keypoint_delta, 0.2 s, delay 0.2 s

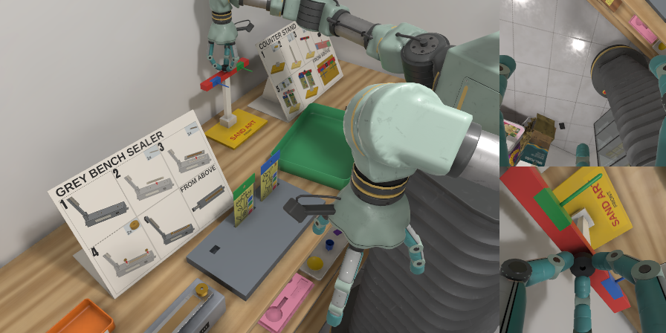R -91 650 1242, 0 100 0, -18 0 -98, 21, tips 0 -19 146, 16 11 145, -15 8 145. L 138 479 338, 0 100 0, -51 0 86, 142, tips 0 82 147, 71 -41 147, -71 -41 147. Base. Camera 892, -1 66 75, 100 1 0

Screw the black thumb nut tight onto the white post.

R502500501517500468485499528t500514493i485488491m515493492 L501500500 B500500500
